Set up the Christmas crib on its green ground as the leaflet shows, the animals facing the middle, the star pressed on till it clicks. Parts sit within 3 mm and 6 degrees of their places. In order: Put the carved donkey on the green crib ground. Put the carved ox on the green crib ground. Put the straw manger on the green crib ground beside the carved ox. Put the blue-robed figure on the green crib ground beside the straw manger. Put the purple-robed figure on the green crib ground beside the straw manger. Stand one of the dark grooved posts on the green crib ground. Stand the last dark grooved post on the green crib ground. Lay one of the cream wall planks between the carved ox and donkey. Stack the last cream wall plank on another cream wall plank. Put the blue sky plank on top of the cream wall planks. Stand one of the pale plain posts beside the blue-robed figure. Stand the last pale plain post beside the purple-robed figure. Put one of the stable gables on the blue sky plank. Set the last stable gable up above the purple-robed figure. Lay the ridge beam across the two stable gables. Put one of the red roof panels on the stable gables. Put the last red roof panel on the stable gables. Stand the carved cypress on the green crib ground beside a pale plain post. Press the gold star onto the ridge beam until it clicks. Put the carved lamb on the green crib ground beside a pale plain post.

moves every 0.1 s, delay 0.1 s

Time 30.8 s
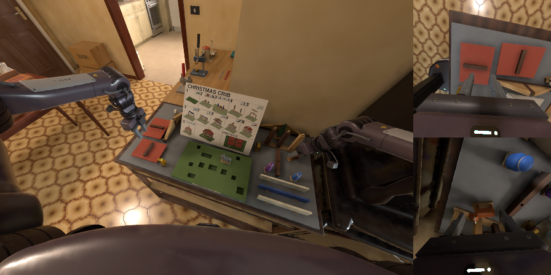C552 R614655341493597525403500476080e626549259 L418635358500600500523500597036e394538292 E504552

R500504500
hold
hold
R499499499500500499460
R499499499500500499460
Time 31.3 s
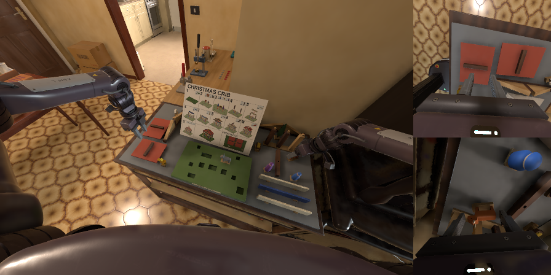C552 R615656342494597525403500476080e625550260 L418635358500600500523500597036e394538292 E504552

R499499499500500500460
hold
hold
R500499499500500500460
